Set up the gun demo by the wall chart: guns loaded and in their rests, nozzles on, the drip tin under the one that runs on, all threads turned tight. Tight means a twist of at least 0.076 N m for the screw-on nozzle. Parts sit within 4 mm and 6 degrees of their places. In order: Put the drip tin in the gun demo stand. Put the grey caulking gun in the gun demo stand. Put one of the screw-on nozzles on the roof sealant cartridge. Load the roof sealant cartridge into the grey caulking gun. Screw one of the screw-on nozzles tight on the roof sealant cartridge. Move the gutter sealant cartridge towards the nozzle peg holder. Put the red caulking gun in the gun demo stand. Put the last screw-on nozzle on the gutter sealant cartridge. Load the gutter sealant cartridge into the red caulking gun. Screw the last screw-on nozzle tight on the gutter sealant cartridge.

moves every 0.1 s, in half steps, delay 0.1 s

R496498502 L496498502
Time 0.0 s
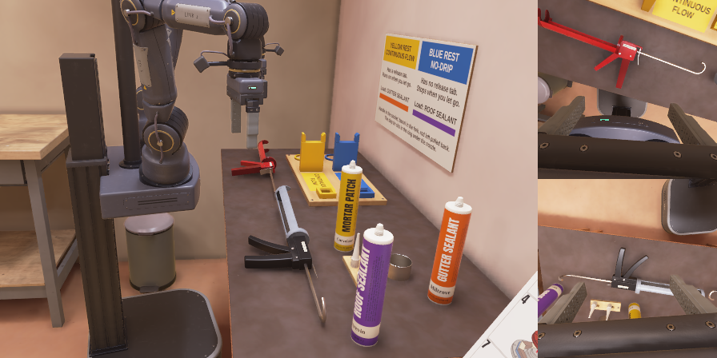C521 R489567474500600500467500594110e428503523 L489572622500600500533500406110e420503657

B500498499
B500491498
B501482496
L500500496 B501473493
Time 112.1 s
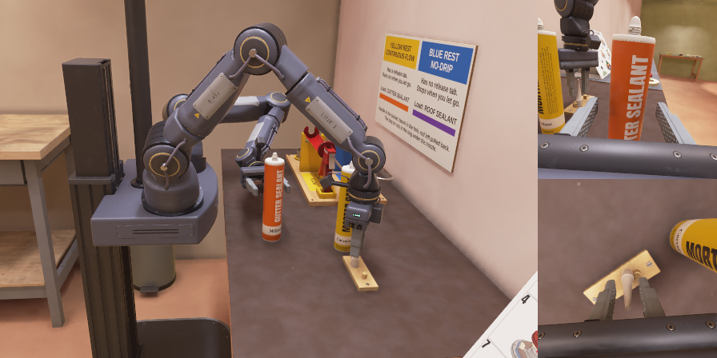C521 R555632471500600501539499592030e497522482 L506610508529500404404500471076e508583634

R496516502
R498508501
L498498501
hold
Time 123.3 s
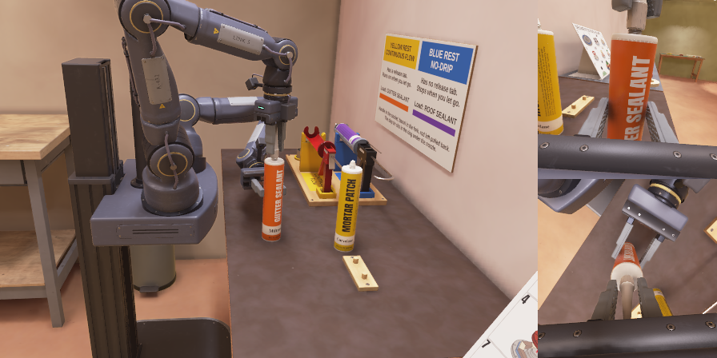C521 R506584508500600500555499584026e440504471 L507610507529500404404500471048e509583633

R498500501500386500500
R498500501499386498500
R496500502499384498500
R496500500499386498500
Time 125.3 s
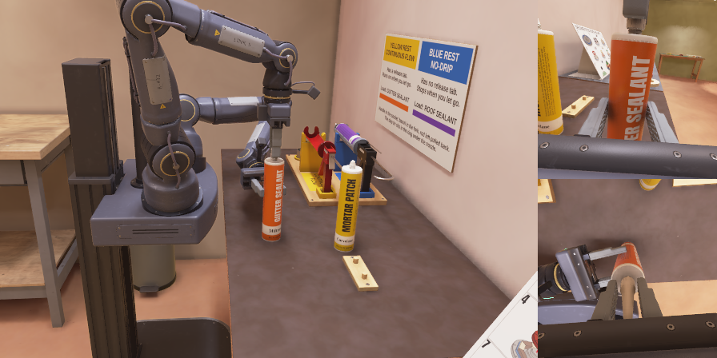C521 R506586508500600500516500401026e441504471 L507610507529500404404500471048e509583633

hold
hold
hold
R496500502
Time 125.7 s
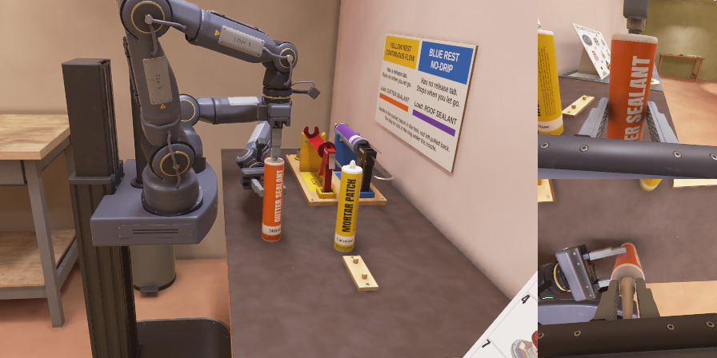C521 R506586508500600500517500401018e441504471 L507610507529500404404500471048e509583633

hold
R496500502500506500500
R498500501500542500500
R498500501500584500500
R498500501500608500500
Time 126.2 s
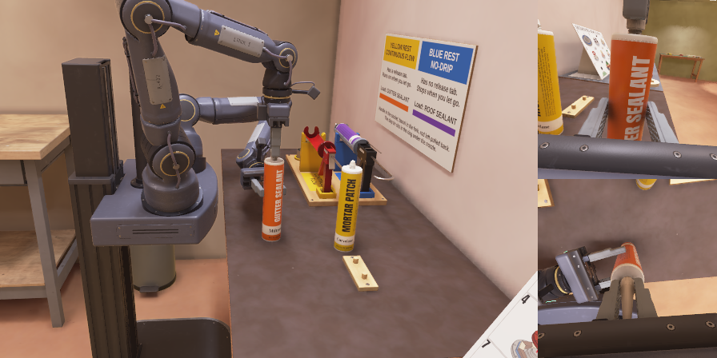C521 R506586508500600500504500400018e441504471 L507610507529500404404500471048e508583634

R496500502500612500500
R496500502500616500500
R496500502500616500500
R498500501500616500500
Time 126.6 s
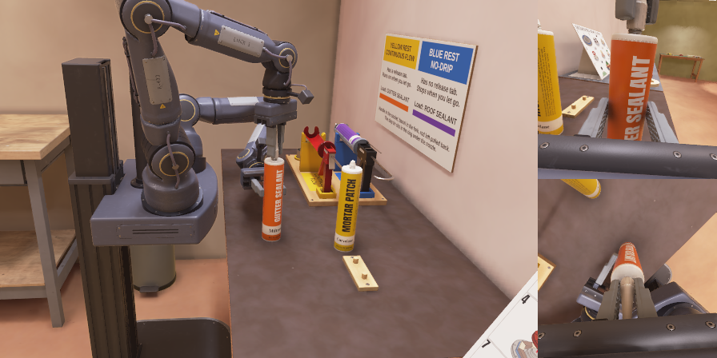C521 R506586508501600500432500427018e441504471 L507610507529500404404500471048e508583634

R498500501503614501500
R498500501503616501500
R496500502500618500500
R496500502500618500500
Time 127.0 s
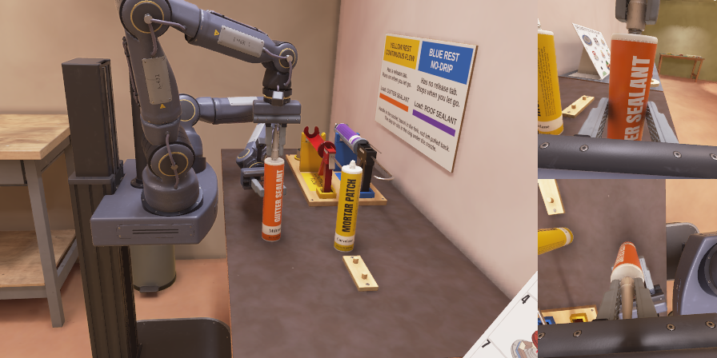C521 R506586508500600500400500501018e441504471 L507610507529500404404500471048e509583634

R496500502500614500500
R498500501501612502500
R498500501503614501500
R498500501500616500500
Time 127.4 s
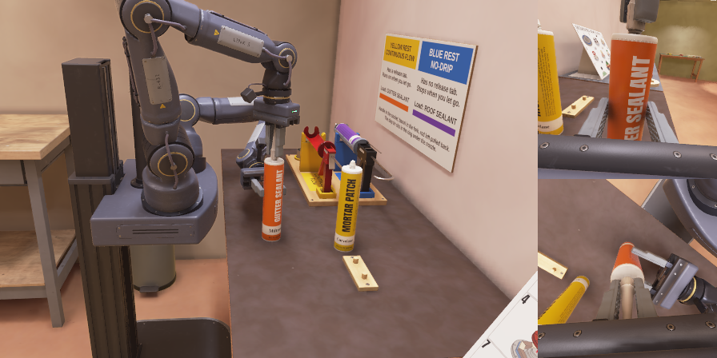C521 R506586508500600500434500575018e441504471 L507610507529500404404500471048e508583634

R496500502500614500500
R498500501500614500500
R498500501502614499500
R498500501502614499500
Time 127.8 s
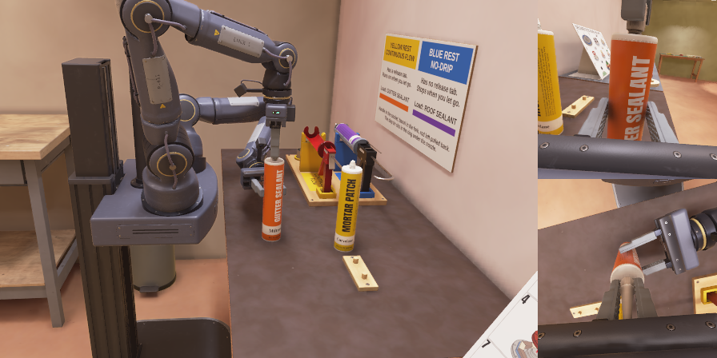C521 R506586508500600500513500599018e441504471 L507610507529500404404500471048e509583634

R496500502500616500500
R498500501500616500500
R498500501502612499500
R498500501502616499500
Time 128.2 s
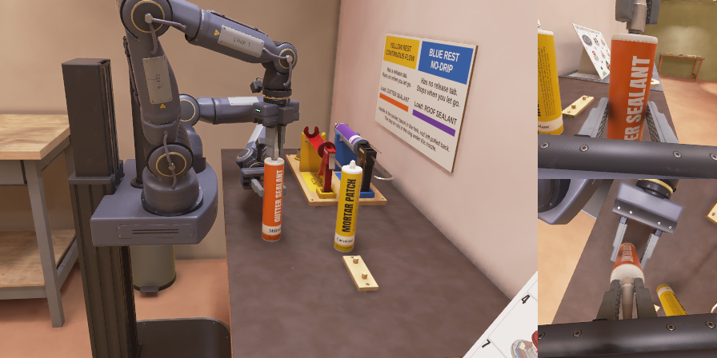C521 R506586508500600500581500558018e441504472 L507610507529500404404500471048e509583634

R496500502500614500500
R498500501500616500500
R498502501502608499500
R498500501502574499500
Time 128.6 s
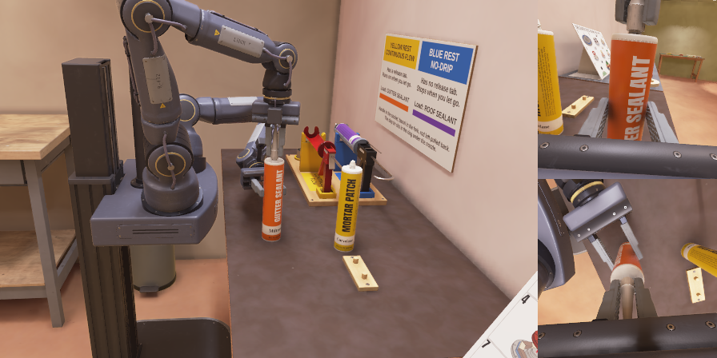C521 R506586508500600500598500479018e441504472 L507610507529500404404500471048e509583634

R496500502500530500500
hold
hold
R498500501500500500510
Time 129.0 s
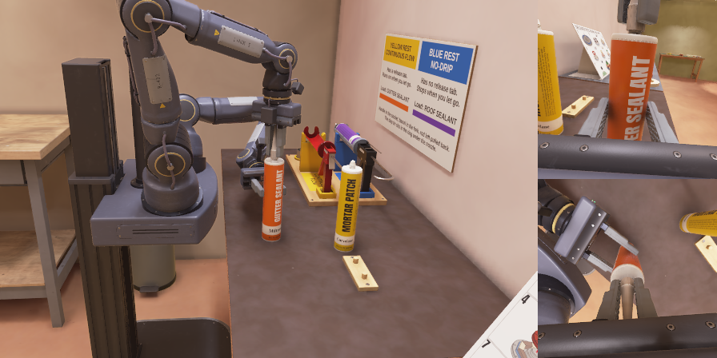C521 R506586508500600500585500448018e441504472 L507610507529500404404500471048e509583634

R498500501500500500508
hold
hold
R497500499500494500500
R497500499500458500500
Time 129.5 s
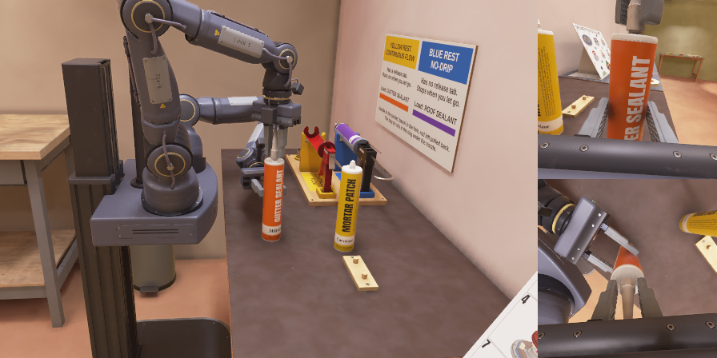C521 R506586508500600500585500448026e441504472 L507610507529500404404500471048e509583633

R498498501500416500500
R496498502500392500500
R496498502500384500500
R498498501500384500500
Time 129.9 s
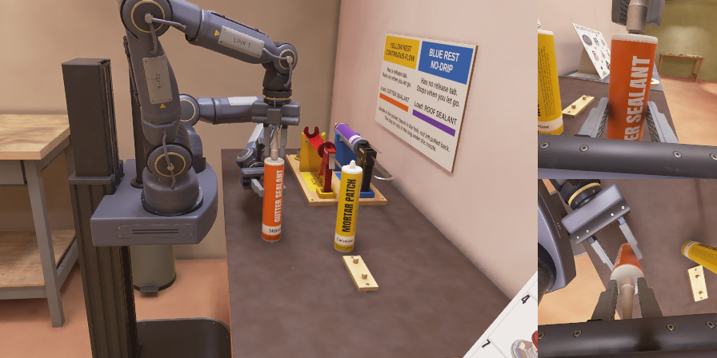C521 R506586508500600500600500496026e441504472 L507610507529500404404500471048e509583633

R498498501500386500500
R498500501500386500500
R498500501500386500500
R498498501500384500500
